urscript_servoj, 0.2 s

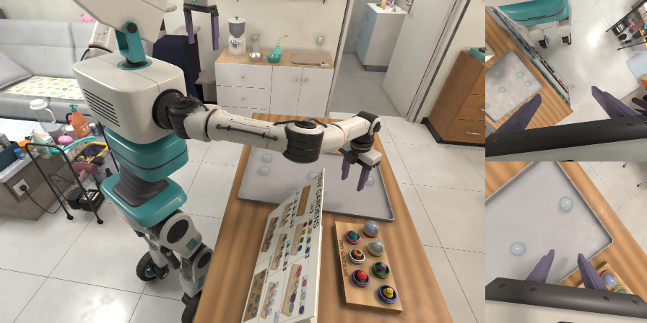R joints 99 77 -113 71 -85 70 11, 456 -611 106, 13 -5 -99, -31 -95 1, 59. L joints 143 16 -114 73 140 -101 51, 431 89 468, 0 0 -100, 0 100 0, 128. Torso joints 392. Base. Camera -345 -760 781, 60 50 -63, 64 -77 0
servoj([1.7318, 1.3525, -1.9635, 1.2376, -1.4922, 1.2289, 0.1865]) # right
rq_move(137) # right
servoj([2.5012, 0.2729, -1.9845, 1.2711, 2.4400, -1.7599, 0.8901]) # left
rq_move(0) # left
set_torso([0.392])
set_base([0.000, 0.000, 0.0000])

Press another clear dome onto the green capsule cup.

servoj([1.7135, 1.3059, -1.9498, 1.3523, -1.5338, 1.2176, 0.4082]) # right
servoj([2.5012, 0.2736, -1.9844, 1.2721, 2.4402, -1.7592, 0.8904]) # left
set_base([0.000, 0.000, 0.0002])
